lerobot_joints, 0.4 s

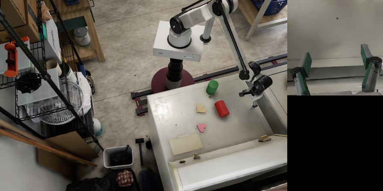R joints -48 40 132 1 91 105, 491 519 993, -2 0 -100, -84 -55 2, 104. Torso joints 400. Base. Camera 1286 33 2375, -45 -13 -88, -21 98 -4
{"j1.pos": -47.9, "j2.pos": 40.3, "j3.pos": 131.6, "j4.pos": 1.2, "j5.pos": 90.8, "j6.pos": 104.7, "grip.pos": 82, "t1.pos": 400.1, "forward.pos": 0.0, "left.pos": 0.0, "turn_left.pos": 0.0}

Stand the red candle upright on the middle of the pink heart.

{"j1.pos": -44.4, "j2.pos": 38.9, "j3.pos": 129.3, "j4.pos": 4.3, "j5.pos": 93.7, "j6.pos": 83.8, "grip.pos": 77, "t1.pos": 400.1, "forward.pos": -0.2, "left.pos": -0.1, "turn_left.pos": 0.0}
